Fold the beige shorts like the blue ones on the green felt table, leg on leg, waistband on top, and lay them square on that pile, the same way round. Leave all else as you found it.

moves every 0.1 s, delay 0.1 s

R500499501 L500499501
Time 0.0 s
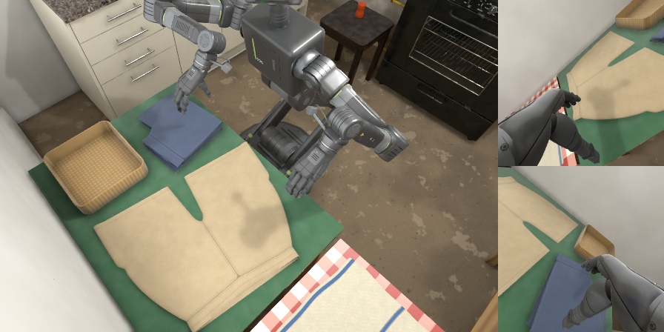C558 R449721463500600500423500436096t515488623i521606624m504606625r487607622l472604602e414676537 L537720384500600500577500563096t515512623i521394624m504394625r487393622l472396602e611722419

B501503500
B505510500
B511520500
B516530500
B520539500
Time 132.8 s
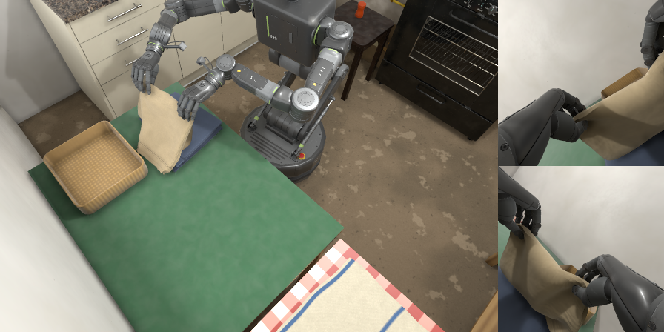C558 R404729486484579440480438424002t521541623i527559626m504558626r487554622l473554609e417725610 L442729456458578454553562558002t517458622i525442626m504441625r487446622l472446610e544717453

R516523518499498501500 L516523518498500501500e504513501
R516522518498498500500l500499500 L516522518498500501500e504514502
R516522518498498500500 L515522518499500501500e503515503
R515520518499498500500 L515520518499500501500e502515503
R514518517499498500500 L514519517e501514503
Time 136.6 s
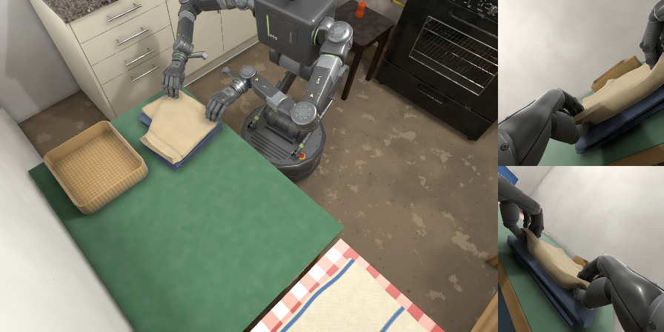C558 R420755506489575434488433426010t516535625i521560626m504559625r488559622l473560609e429733633 L458756476455574450550567555011t515466624i521440625m504440625r487439622l472439609e548734457

R502497501t498491499i499506499m500506500r500506500l500507500 L502496500t499509500i499495500m500495500r500495500l501494500
R502496501t499498499i500502500m500501500r500502500l500503500 L502496501t500501500i500498500m500498500r500498500l501498500
R502496502t501496500i501506501m500506500r500507500l500507500 L503497502t500503500i500496500m500495500r500495500l500495500
R502496504t501499500m500504500r500504500l500504500 L503497503t501500500m500497500r500497500l500497500
R502497505t501496500i500506500m500506500r500506500l500506500 L504497504t500504500i500495500m500495500r500495500l500495500
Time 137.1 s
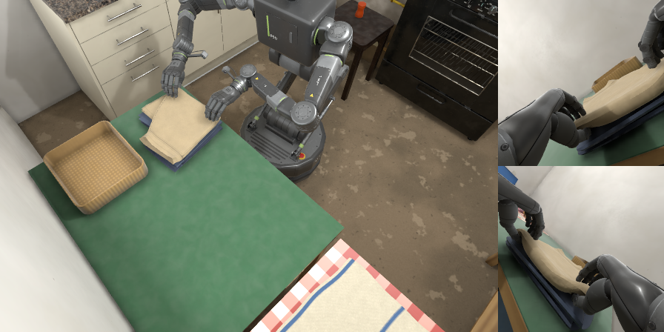C558 R421754507489575434487433426025t514526624i521566625m504566625r487567622l473569609e429732634 L459755477455574450550567555025t515474625i521434625m504433625r487433622l472431610e548734457

R502497506t500499500i500502500m500502500r500502500l500502500 L505497504t500501500i500498500m500498500r500498500l500498500
R502497507t500495500i500505500m500505500r500505500l500505500 L506497505t500505500i500495500m500495500r500495500l500495500
R503497507t500498500i500502500m500502500r500502500l500502500 L507497506t500501500i500498500m500498500r500498500l500498500e499498499
R503497508t500494500i500506500m500506500r500506500l500506500 L507497507t500506500i500494500m500494500r500494500l500494500
R503497510t500498500i500502500m500502500r500502500l500502500 L508497507t500502500i500499500m500499500r500499500l500499500
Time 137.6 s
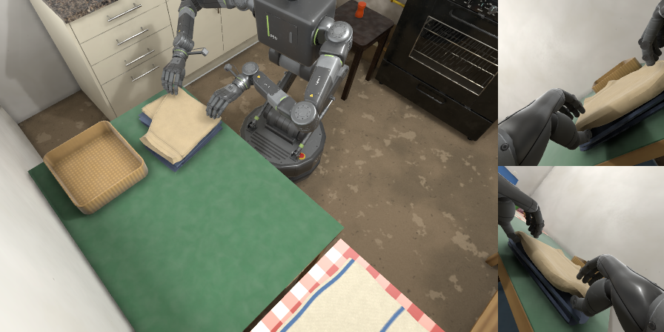C558 R421753510489575434488433426036t515521624i521573625m504573625r487573622l472575609e430729638 L462753480455574450550567555036t515478625i521427625m504427625r487427622l472425610e548734457

R503496511t500494500i500506500m500506500r500506500l500506500 L508496507t500506500i500494500m500494500r500494500l500494500
R503494510t500498500i500502500m500502500r500502500l500502500 L508495508t500502500i500499500m500499500r500499500l500499500
R503492510t500494500i500506500m500506500r500506500l500506500 L508493508t500506500i500494500m500494500r500494500l500494500
R503490511t500498500i500502500m500501500r500502500l500502500 L509491509t500502500i500499500m500499500r500499500l500499499
R503488513t500494500i500506500m500506500r500506500l500505500 L510487509t500506500i500494500m500494500r500494500l500494499
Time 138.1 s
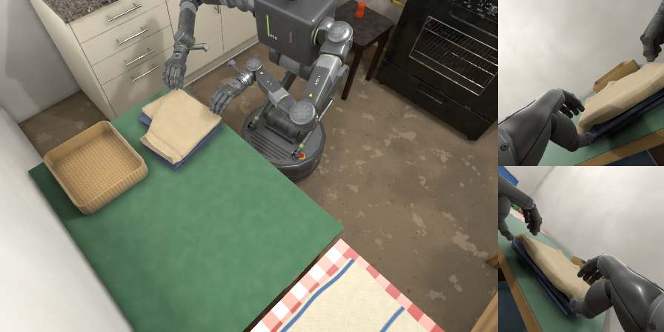C558 R422751516489575434488433426048t515515624i521579626m504579625r487579622l472582609e432724643 L465751484455574450550567555047t515484625i521422625m504422625r487421622l472419610e547735458

R504486513m500504500l500504500 L510485509i500495500e494494500
R503490508 L507490506
L503496503
R501498499
hold
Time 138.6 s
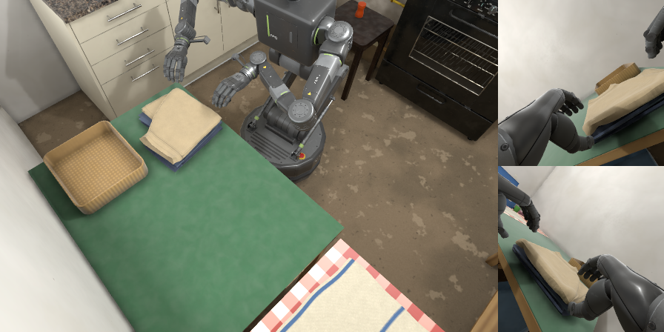C558 R423747520489575434488433426057t514511624i521583626m504583625r487584622l472586609e433719647 L468747487455574450550567555057t514489625i521417625m504417625r487417622l472415609e545733458

Rt501498500i500501500m500502500r500501500l500501500 L501499499t501502500i500499500m500498500r500498500
R501498501 L501497499
R501496501500501500500t500498500i500502500r500502500l500501500 L501495499501501500500t500502500i500498500m500498500r500498500l500497500
R501492501501502500500t500497500i500503500m500503500r500503500l501502500 L502493499501501499500t500503500i500497500m500497500r500497500l501498501
R501489502502502500500m500502500 L503490498501501499500t500503500i500497500l500496500
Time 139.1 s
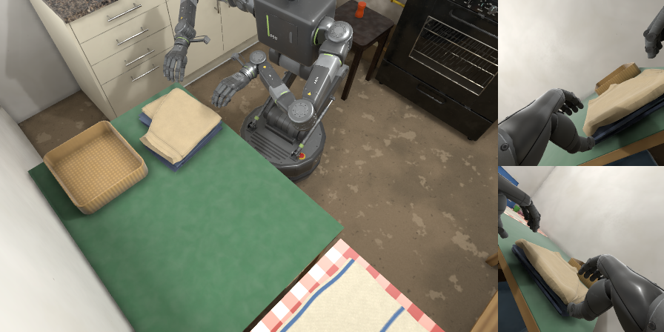C558 R423745520488575435486434426062t515508624i521585626m504586625r487586622l472588609e433718647 L468745486455575451551567555062t515491625i521415625m504415625r487414622l472412609e546732457

R501486503502502500500t500496500i500504500m500504500r500504500l500504499 L504486497502501498500t500505500i500496500m500496500r500496500l501499500
R501483503503503499500t500498500i500502500m500502500r500502500l500502499 L504483496502501498500l500497499
R501480503503504499500t500495500i500505500m500505500r500505500l500504499 L504481496502501498500t500505500i500496500m500495500r500495500l500495498e501488495
R501479503503504499500t500498500i500502500m500502500r500502500l500502499 L504479495503501498500i500497500e501486494
R501478504504504499500t500494500i500505500m500505500r500505500l500504498 L505477495503501497500t500504500i500495500m500495500r501495500l499495498
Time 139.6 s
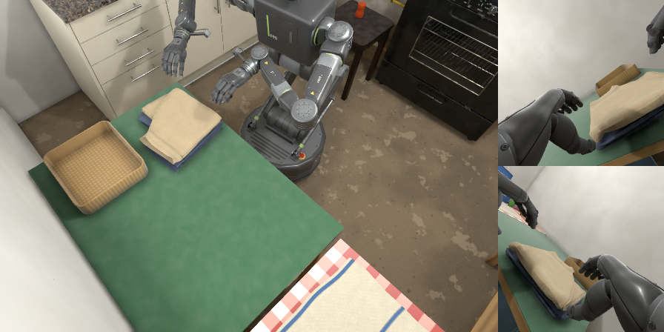C558 R422738522486578439482437424072t515504624i521590626m504590625r487591622l472593608e432711648 L470738485457578454554563556073t515497625i521410625m504409625r487409622l473409609e547727455

R502476504504504499500t500497500i500502500m500502500r500502500l500502499 L505476495503502497500t500504500l499495498
R501475505504504499500t500494500i500505500m500505500r500505500l499507497 L505476495503502497500t500504500i500495500m500496500r500496500l499494497
R501476505504504499500t500498500i500502500m500503500r500503500l499505498 L505477495503501497500t500504500m500497500r500497500l500495498
R501477504504504499500t500495500i500505500m500505500r500505500l499506497 L505477495503501497500t500504500i500496500m500496500r500496500l499494497
R501478504504504500500t500498500i500503500 L505478495503501498500t500503500i500497500m500496500r500496500e502486496
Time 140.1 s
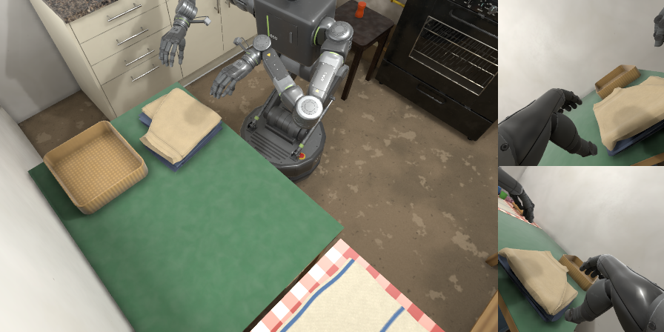C558 R422726525484583446474444421083t515498624i521595626m504596625r487596622l473594607e431708647 L472726482460583460559556558085t515504625i521403625m504404625r488403622l473405607e548722452

R501480504503503500500t500495500i500505500m500505500r500505499l499507497 L504480495503501498500t500504500i500496500m500495500r500496500l499495498
R501482503503503499500t500497500i500502500m500503500r500503499l499506497 L504482496502501498500t500503499i500497500r500496500l500495497
R501485503503503499500t500495499i500504499m500505500r500505500l499507497 L503485497502501498500t500504499i500497500m500496500r500496500l500494497
R501487502502502500500t500498500 L503488497502501499500
R501491501501501500500t500496499i500505499m500505500r501505500l500504498 L503491498t500504499i500497499m501496500r500496500l499495497
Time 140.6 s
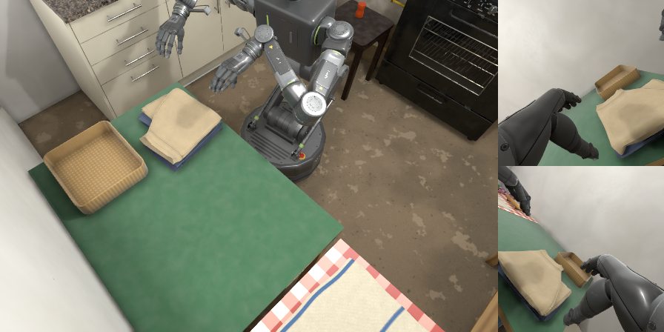C558 R422717527482586452469449420096t515491624i521602625m503603626r487604622l472602604e430704646 L473717480463586465562551559096t515509624i521397625m503397625r488396622l473400604e549716451

R501494501 L502494499500500499500
R501497501500501500500 Lm500498500
hold
R502499500
hold
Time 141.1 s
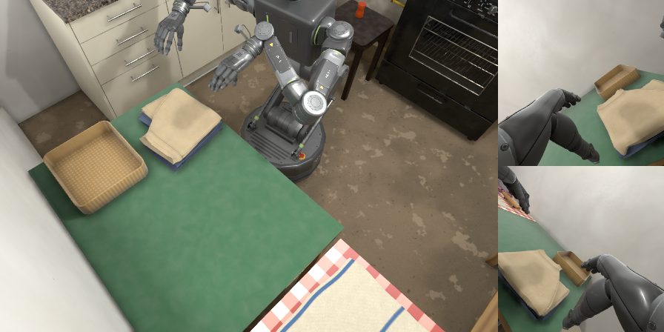C558 R422716527481586453468450420096t515488623i521604625m503606626r488607621l472605602e430704646 L473715480464587466563550559096t515512623i521394624m504394625r487393622l473399604e548716451

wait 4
R501499499
hold
hold
hold
R502499501
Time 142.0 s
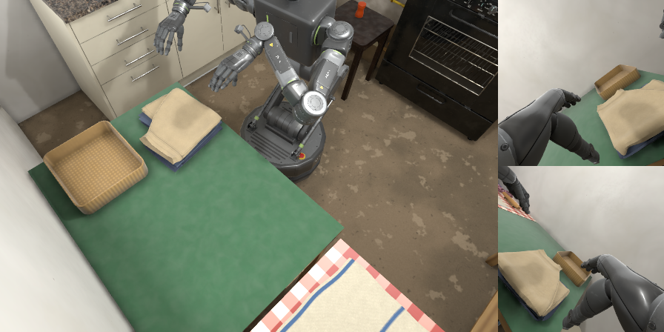C558 R422716527481586453468450420096t515488623i521604625m503606626r488607621l472605602e430703645 L473715480464587466563550559096t515512623i521394624m504394625r487393622l473399604e548716451

hold
hold
hold
hold
hold
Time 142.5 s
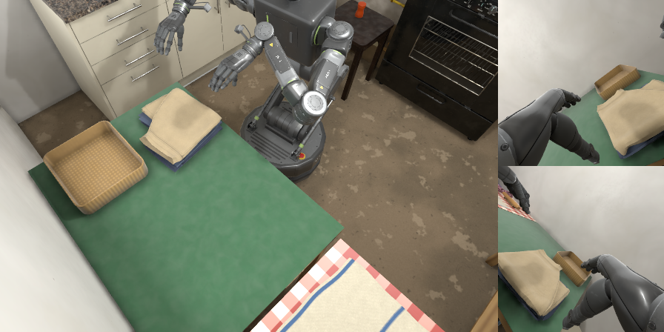C558 R422716527481586453468450420096t515488623i521604625m503606626r488607621l472605602e430704645 L473715480464587466563550559096t515512623i521394624m504394625r487393622l473399604e548716451

hold
hold
hold
hold
hold
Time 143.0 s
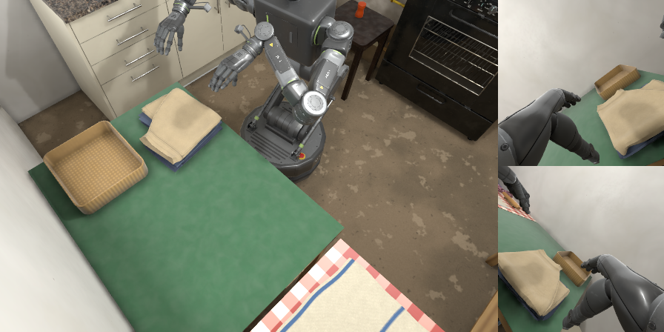C558 R422716527481586453468450420096t515488623i521604625m503606626r488607621l472605602e430704645 L473715480464587466563550559096t515512623i521394624m504394625r487393622l473399604e548716451

done
